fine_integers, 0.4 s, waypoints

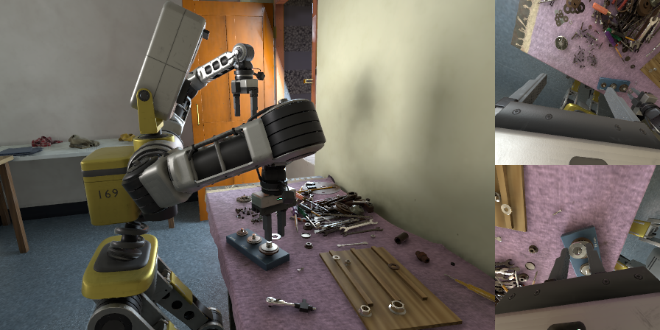R 331 -106 87, 0 0 -100, -94 -34 0, 31. L 340 271 373, 0 0 -100, 31 -95 0, 110. Base. Camera 119 -818 472, 19 95 -25, 98 -21 -4
33095,-10623,8716,25716,-18026,45,3147,33967,27089,37267,-31017,-4887,74,11000,0,0,0

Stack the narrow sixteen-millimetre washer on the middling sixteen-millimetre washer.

32632,-9914,8170,25719,-18052,14,0,33920,27038,37312,-31022,-4889,73,11000,-52,5,-4
